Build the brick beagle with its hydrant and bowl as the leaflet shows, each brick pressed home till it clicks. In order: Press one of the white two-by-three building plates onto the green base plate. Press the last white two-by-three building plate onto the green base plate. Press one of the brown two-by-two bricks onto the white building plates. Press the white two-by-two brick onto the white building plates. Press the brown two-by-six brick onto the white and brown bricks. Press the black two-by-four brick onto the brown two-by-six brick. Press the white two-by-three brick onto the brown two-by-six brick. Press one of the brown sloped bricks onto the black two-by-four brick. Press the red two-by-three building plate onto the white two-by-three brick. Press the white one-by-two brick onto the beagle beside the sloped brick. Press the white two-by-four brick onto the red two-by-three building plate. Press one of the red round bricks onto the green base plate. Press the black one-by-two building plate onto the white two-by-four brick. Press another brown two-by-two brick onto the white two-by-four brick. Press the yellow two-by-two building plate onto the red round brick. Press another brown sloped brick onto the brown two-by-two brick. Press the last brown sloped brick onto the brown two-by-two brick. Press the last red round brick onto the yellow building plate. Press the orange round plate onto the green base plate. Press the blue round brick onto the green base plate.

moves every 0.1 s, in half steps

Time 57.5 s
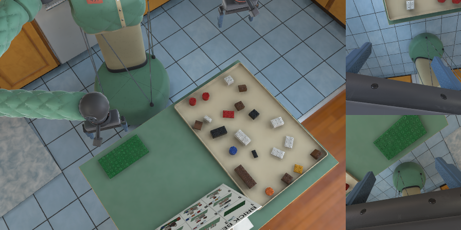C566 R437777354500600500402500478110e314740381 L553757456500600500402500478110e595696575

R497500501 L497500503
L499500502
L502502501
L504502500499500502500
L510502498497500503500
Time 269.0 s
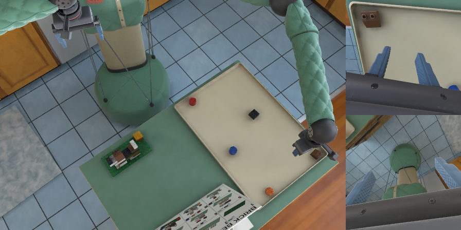C566 R422724414500600500402500478110e302702395 L619816347500600500413500451047e598744471

L593518503500462500500e476514456
L578524502499472497500
L555526501499486497500
L532528501
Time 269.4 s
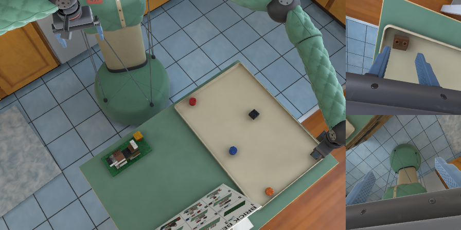C566 R422724414500600500402500478110e302702395 L636821347499600500425500434047e596747466

L510522502
L499514502
L497504501
hold
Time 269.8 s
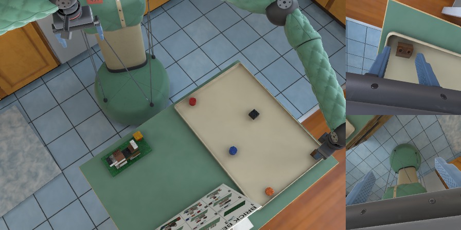C566 R422724414500600500402500478110e302702395 L638824347500600500425500434047e595749465

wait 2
L497498503
L495506502
L492520503498498499500
L492528503498496499500
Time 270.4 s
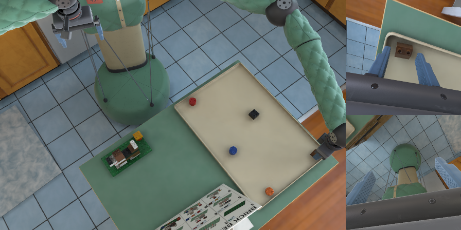C566 R422724414500600500402500478110e302702395 L637826347500600500425500434047e595750466

L495524502
L497514501
hold
hold
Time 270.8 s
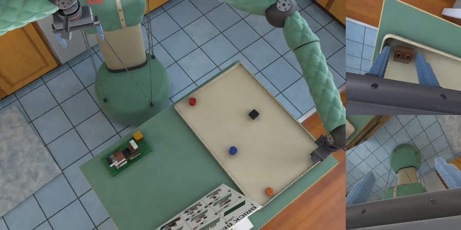C566 R422724414500600500402500478110e302702395 L637830347500600499426500433047e595752465

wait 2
L497498503
L493498501
L493496501
hold
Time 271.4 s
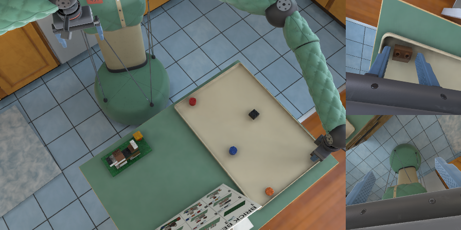C566 R422724414500600500402500478110e302702395 L636830347500600499426500433047e595751466

hold
hold
L500500504
L501502503501500498460
L501500503501500498460
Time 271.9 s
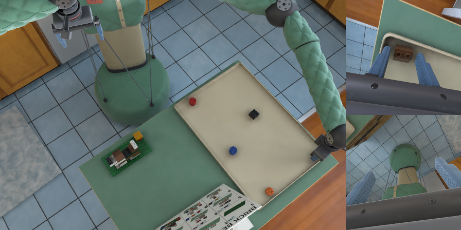C566 R422724414500600500402500478110e302702395 L637830347500600500426500433047e595751466

L498498504500500500460
L498498504500500500468
L497496503
L495476502
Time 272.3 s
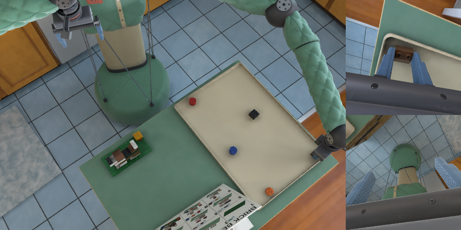C566 R422724414500600500402500478110e302702395 L637830347500600500426500433031e595751466

L490454502e491480487
L466442502
L439442503
L417452504500502500500
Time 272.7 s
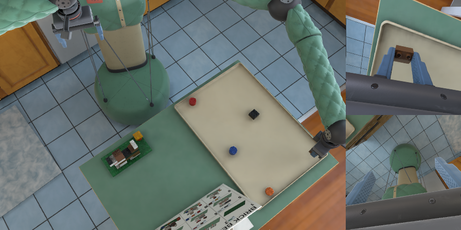C566 R422724414500600500402500478110e302702395 L630819347501600500426500433031e597745469

L399462500e500482500
L394474502502502501500e496482498
L389480503e494486493
L389480503501502503500e492488488
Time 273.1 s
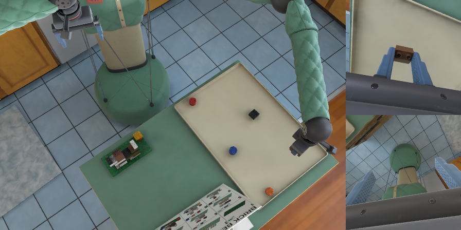C566 R422724414500600500402500478110e302702395 L609812347501600500425501434031e599740473

L385482501e490488484
L387480502
L387482502500502500500
L389482503
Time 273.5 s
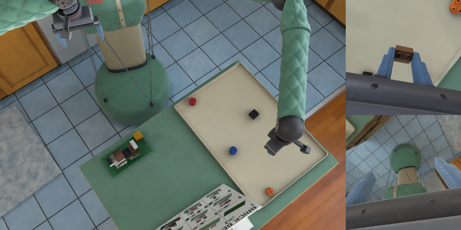C566 R422724414500600500402500478110e302702395 L585809347501600500424500435031e598738473

L386482504500502500500e482488468
L389480503502502501500e478482466
L387480502501504503500e476488461
L387482502e474490460
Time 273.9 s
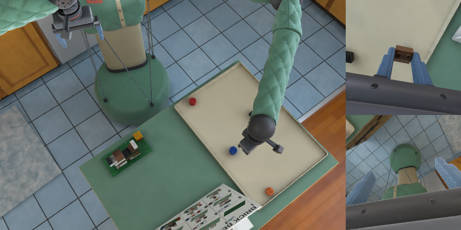C566 R422724414500600500402500478110e302702395 L561805347500600500423501436031e596734468

L387482502500502500500e471488456
L391482503500502500500e469488453
L386480504500502500500
L387482502500502500500
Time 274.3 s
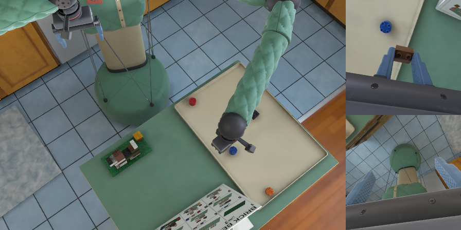C566 R422724414500600500402500478110e302702395 L541801347500600500422500437031e591731461

L390482501500502500500e460490447
L391484503e457486445
L391482503500502500500e456486447
L391482503500504500500e452488446
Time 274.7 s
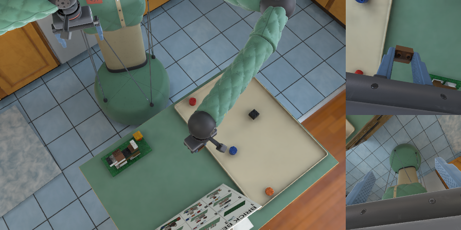C566 R422724414500600500402500478110e302702395 L514797346501600500421501438031e583728451

L387480502e449488444
L389480503e448490446
L391482503499502502500e444492444
L389484503e440490444
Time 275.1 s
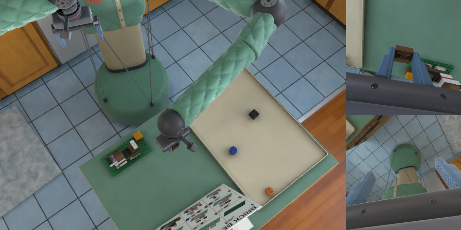C566 R422724414500600500402500478110e302702395 L493793346501600500420501440031e573724441

L389482503500502500500e432490441
L391482503500502500500e432488445
L391482503e430490446
L389484503500502500500e427492447
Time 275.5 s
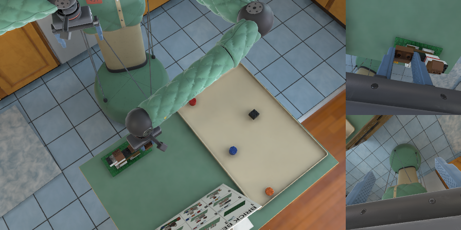C566 R422724414500600500402500478110e302702395 L466789346501600500419501441031e560720430

L393486504e425496448
L400492503499502502500e428496455
L406500504499502502500
L428516505
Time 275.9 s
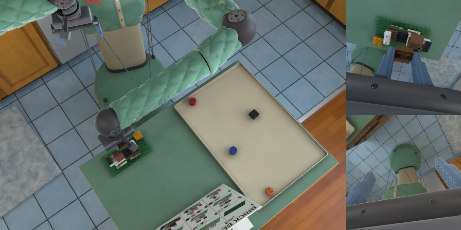C566 R422724414500600500402500478110e302702395 L444787346501600500419501442031e545718421

L450532504
L477536503
L495530502
L504518502
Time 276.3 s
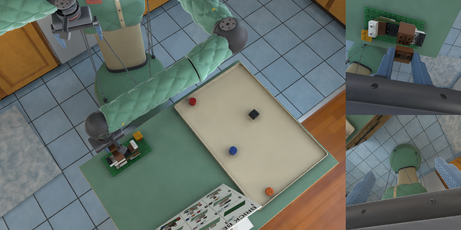C566 R422724414500600500402500478110e303702395 L437793346500600500419501442031e540722417

L503510503
L501504503
L501502503
hold
hold
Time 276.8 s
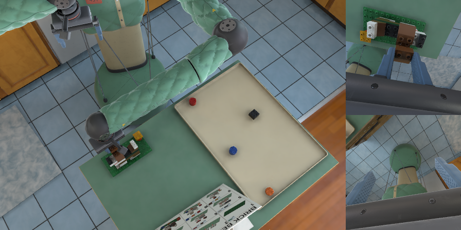C566 R422724414500600500402500478110e302702395 L437795346500600500419500442031e540723417

hold
hold
L505502504
L507502503
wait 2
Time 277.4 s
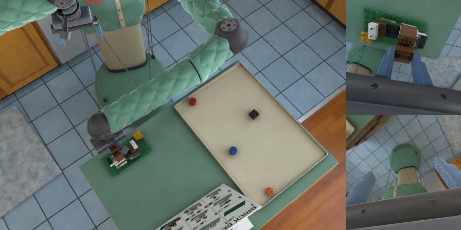C566 R422724414500600500402500478110e302702395 L438795346500600500419500442031e541723417

hold
L498502504
L496506505
L498516504
L501524503e494510495
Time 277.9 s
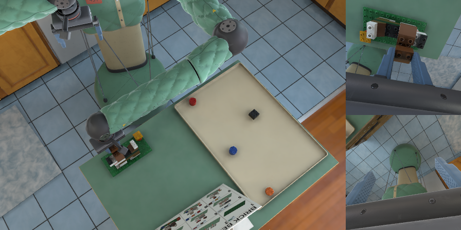C566 R422724414500600500402500478110e302702395 L437797346500600500418501442031e541724417

L502522501e492508494
L502514501e493516492
L504510502e496516494
L504508502
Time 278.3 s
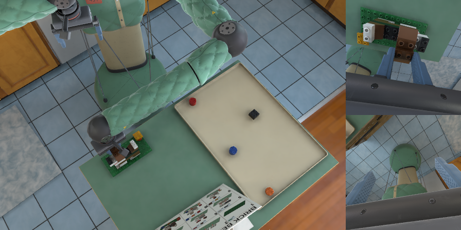C566 R422724414500600500402500478110e302702395 L438800346500600500419501442031e541725416

hold
L501504503
L501504503
L501504503
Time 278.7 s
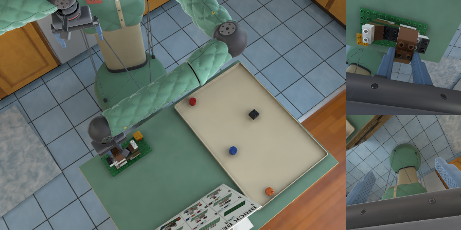C566 R422724414500600500402500478110e302702395 L438801346500600500419500442031e541725416

L501504503
hold
hold
L501508503
L501512503
L501516503
L501518503
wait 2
L501514503
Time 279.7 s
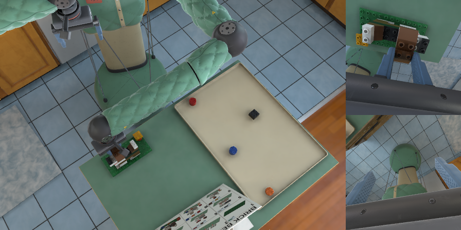C566 R422724414500600500402500478110e302702395 L438801346500600499419500442031e541726416

L501508503
hold
hold
hold
L501500503
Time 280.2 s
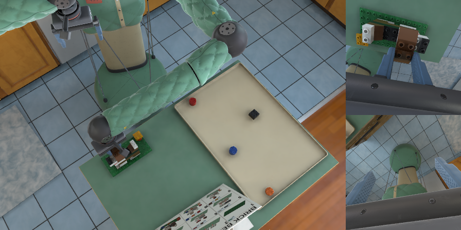C566 R422724414500600500402500478110e302702395 L438801346500600500419500442031e540726416

L501492503
hold
L503494503
hold
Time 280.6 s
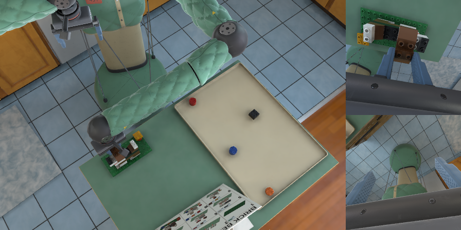C566 R422724414500600500402500478110e302702395 L438800346500600500419500442031e541725416

hold
L501504503
L501506503
L501506503
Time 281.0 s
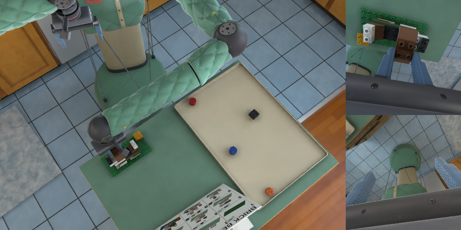C566 R422724414500600500402500478110e302702395 L438800346500600500419500442031e541726416

L501506503
L501506503
L501506503
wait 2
L503508503
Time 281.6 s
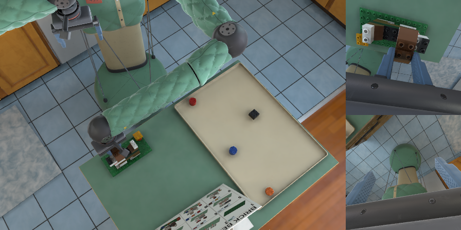C566 R422724414500600500402500478110e302702395 L438801346500600500419500442031e541726416

L503512503
L501516503
L501518503
hold
hold
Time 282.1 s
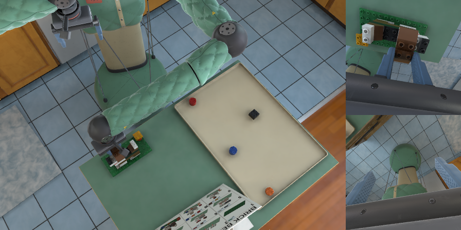C566 R422724414500600500402500478110e302702395 L438801346500600499419500442031e541726416

L503514503
L503510503e496502498
L503508503e493500497
Le494508495
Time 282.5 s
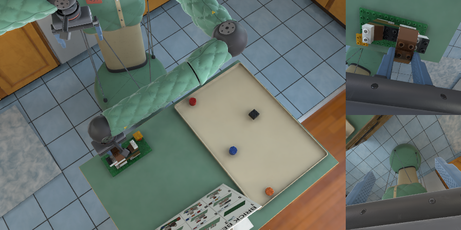C566 R422725414500600500402500478110e302702395 L438801346500600500419500442031e540725416

hold
hold
L501500503
L501492503
hold
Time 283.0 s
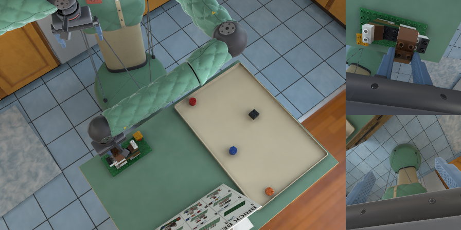C566 R422724414500600500402500478110e302702395 L438801346500600500419500442031e540725416

L503494503
hold
L501500503
hold
hold
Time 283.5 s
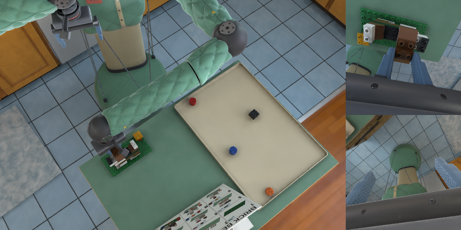C566 R422724414500600500402500478110e302702395 L438800346500600500419500442031e540725416

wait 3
L501504503
L501506503
L501506503
L501504503
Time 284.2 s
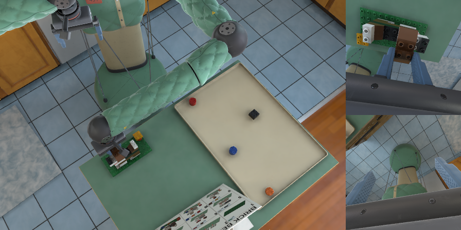C566 R422724414500600500402500478110e302702395 L438801346500600500419500442031e540725416

L501506503
L501506503
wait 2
L503502503
L504500502
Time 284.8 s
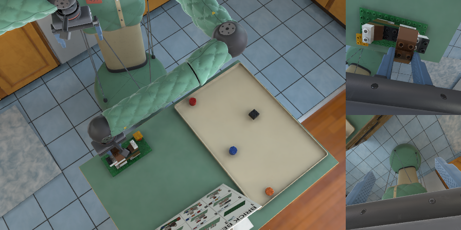C566 R422724414500600500402500478110e302702395 L438801346500600500419500442031e540726416

hold
hold
L500502504
L501506503
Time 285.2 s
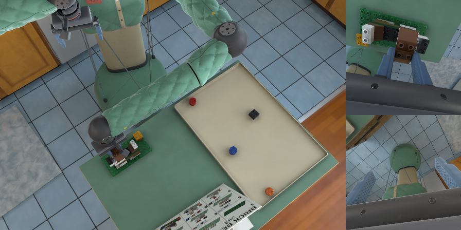C566 R422724414500600500402500478110e302702395 L438801346500600500419500442031e541726416

L501508503
L501510503
L501514503
L501512503
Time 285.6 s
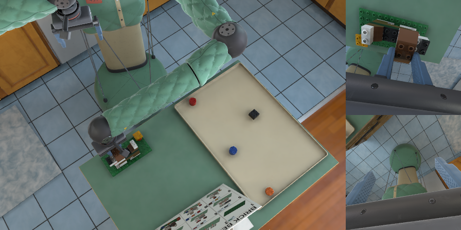C566 R422724414500600500402500478110e302702395 L438802346500600500419500442031e540726416

L503512503
L503510503
L501506503
L501502503
hold
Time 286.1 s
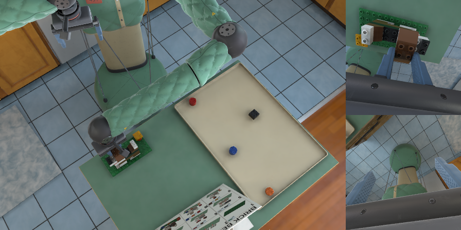C566 R422724414500600500402500478110e302702395 L438802346500600500419500442031e540726416

hold
L503500503
L503498503500500500510
hold
hold
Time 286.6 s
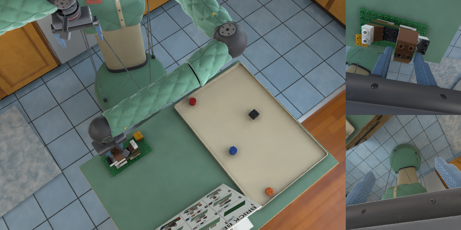C566 R422724414500600500402500478110e302702395 L438802346500600500418500442041e541726416

hold
L501498503
L505478504
L514460513e507482508
L538468533e537478525
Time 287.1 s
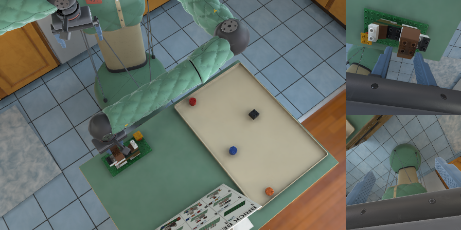C566 R422724414500600500402500478110e302702395 L439798347501600500419501442041e542724417

L562486552500502500500
L580508567
L584520571500502500506
L584528571500504500500e580514556
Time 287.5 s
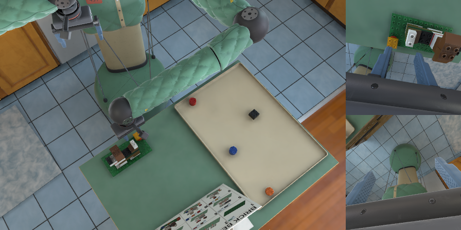C566 R422724414500600500402500478110e302702395 L454798360500600500418500443042e558723428

L584530571e578514560
L586530572502504501500e579518564
L586530572e575522567
L584530571500502500500e570522569
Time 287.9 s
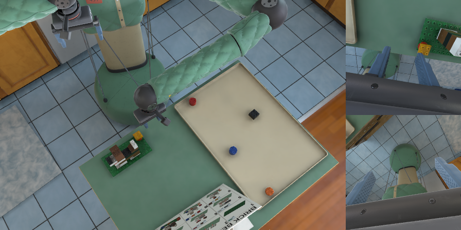C566 R422724414500600500402500478110e302702395 L474805377500600500416500446047e576726443

L584530571500504500500e566524572
L584532571e568522579
L584532571
L582530570501502498500
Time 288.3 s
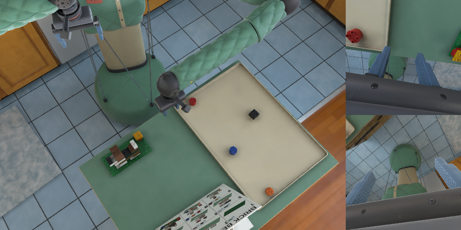C566 R422724414500600500402500478110e302702395 L493811392500600499415499447047e591730462

L582530570501504498500
L579534568e552524589
L573536562502502501500e542522582
L558536550e531520567
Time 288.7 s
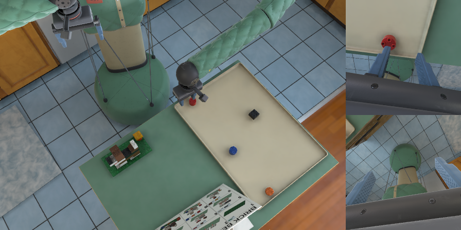C566 R422724414500600500402500478110e302702395 L509818405499600500414499449047e603736482

L543536537501502498500
L522532523
L507526510
L499518502
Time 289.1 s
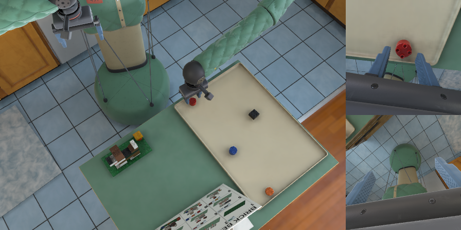C566 R422724414500600500402500478110e302702395 L514825409500600500414500450047e606739489

hold
L499500502
hold
hold
hold
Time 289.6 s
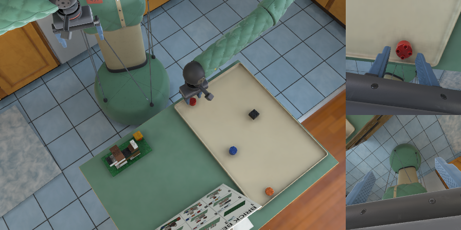C566 R422724414500600500402500478110e303702395 L514825409500600500414500450047e606740490

L496500500
L494500499
hold
hold
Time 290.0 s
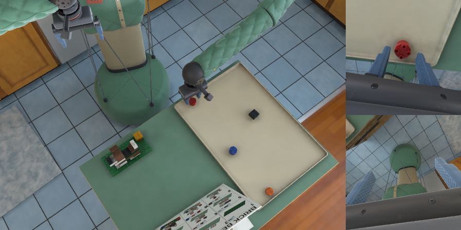C566 R422724414500600500402500478110e303702395 L513825409500600500414500450047e606740489

hold
L499516502
L500530504
L498530504
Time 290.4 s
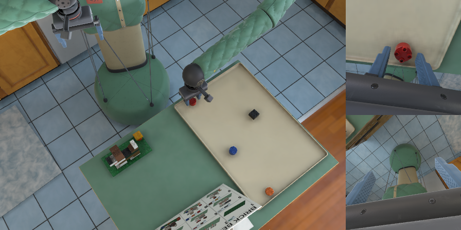C566 R422724414500600500402500478110e303702395 L514829409500600500414501450047e606741488

L499522502
L497510501
hold
hold
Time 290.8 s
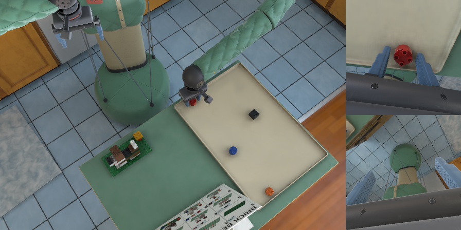C566 R422724414500600500402500478110e303702395 L513831409500600500414500450047e606742488

hold
L499500502500500500460
L499502502500500500460
L497502501500500500460
L497500501500500500469
hold
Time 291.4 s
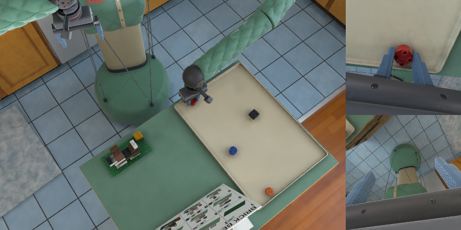C566 R422724414500600500402500478110e303702395 L513831409500600500414500450031e606742488

hold
L497488501
L496466500e496482494
L482450492500502500500e491474481
